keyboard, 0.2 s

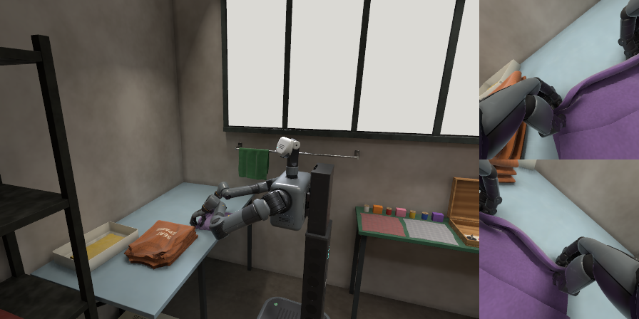R -221 865 1769, 0 100 -3, -96 0 29, 7, tips 18 40 119, 25 61 123, 6 66 123, -14 64 121. L -272 865 1582, 0 100 3, 97 1 -24, 13, tips 18 -37 120, 25 -67 123, 6 -67 123, -15 -69 121. Base. Camera 1680, 0 26 97, 100 1 0

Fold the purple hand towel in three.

R> d2 f1 s1 x7 thumb 0 1 -1 index 0 -2 -1 middle 0 -2 0 ring 0 -2 0 L> d2 f1 x9 thumb 1 -2 0 index 0 2 0 middle 0 3 0 ring 0 2 0
